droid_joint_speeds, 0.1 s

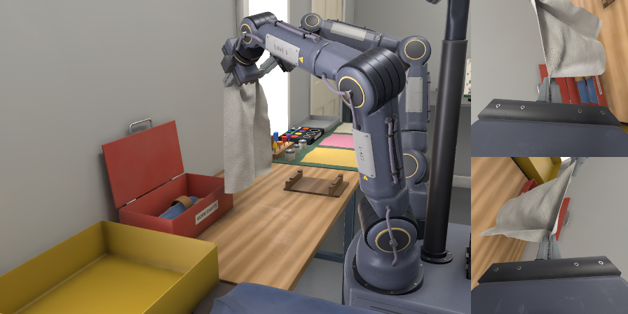R joints 8 5 25 73 13 64 -126, 501 -118 427, 51 64 -57, 45 37 81, 2. L joints 21 5 51 80 -10 53 -96, 500 83 428, 65 -50 -58, -53 25 -81, 2. Torso joints 422. Camera -61 1112 560, 45 -85 -28, -89 -46 -4

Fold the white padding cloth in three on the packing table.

[-0.40, 0.20, 0.02, -0.18, -0.70, -0.26, 0.77, 0.98, -0.17, 0.16, -0.11, -0.24, -0.48, 0.06, 0.31, 1.00, 0.000]
